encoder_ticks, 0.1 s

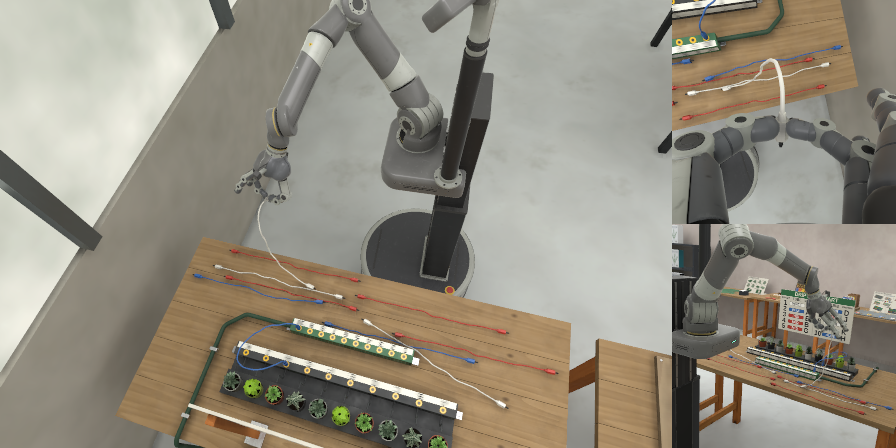R joints 33 42 88 117 135 -50 -68, 497 354 396, 25 40 -88, 94 -33 11, 5, tips 0 -17 158, 30 95 176, 0 12 160, -30 95 176. Torso joints 905. Base. Camera -3 1033 1547, 19 -47 -86, -97 -23 -9
2429,2531,3050,3383,3589,1485,1274,5,0,-17,158,30,95,176,0,12,160,-30,95,176,905,0,0,2048

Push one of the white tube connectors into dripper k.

2499,2528,3087,3375,3627,1501,1305,0,0,0,148,30,95,176,0,-12,143,-30,94,176,905,0,0,2048
